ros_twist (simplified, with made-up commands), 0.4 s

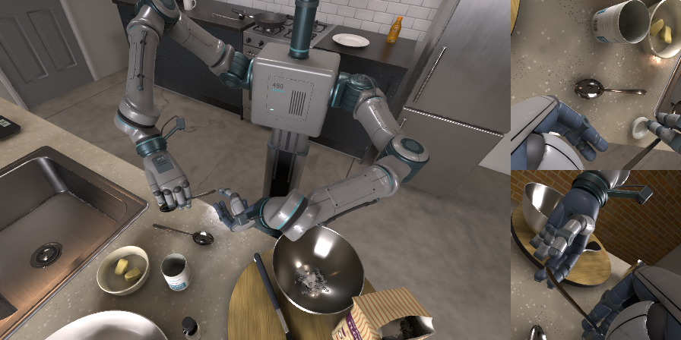R 570 -150 150, 8 11 -99, 58 80 14, 0, tips 16 46 120, 23 59 122, 6 52 123, -8 30 73, -16 29 64. L 532 -67 151, -54 -84 -8, -25 7 96, 28, tips 15 -26 121, 24 -69 123, 6 -69 123, -8 -31 78, -18 -33 70. Camera 876 110 647, -68 -19 -71, -31 95 4

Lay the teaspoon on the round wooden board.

right_twist: {linear: {x: 0.000, y: 0.000, z: 0.000}, angular: {x: 0.00, y: 0.00, z: 0.00}}
right_gripper: {position: 0.000}
right_thumb: {thumb_x: 0.000, thumb_y: 0.000, thumb_z: 0.000}
right_index: {index_x: 0.000, index_y: 0.000, index_z: 0.000}
right_middle: {middle_x: 0.000, middle_y: 0.000, middle_z: 0.000}
right_ring: {ring_x: 0.000, ring_y: 0.000, ring_z: 0.000}
right_little: {little_x: 0.000, little_y: 0.000, little_z: 0.000}
left_twist: {linear: {x: -0.119, y: 0.152, z: 0.047}, angular: {x: 0.00, y: 0.00, z: 0.26}}
left_gripper: {position: 0.028}
left_thumb: {thumb_x: 0.000, thumb_y: 0.000, thumb_z: 0.000}
left_index: {index_x: 0.000, index_y: 0.000, index_z: 0.000}
left_middle: {middle_x: 0.000, middle_y: 0.000, middle_z: 0.000}
left_ring: {ring_x: 0.000, ring_y: 0.000, ring_z: 0.000}
left_little: {little_x: 0.000, little_y: 0.000, little_z: 0.000}
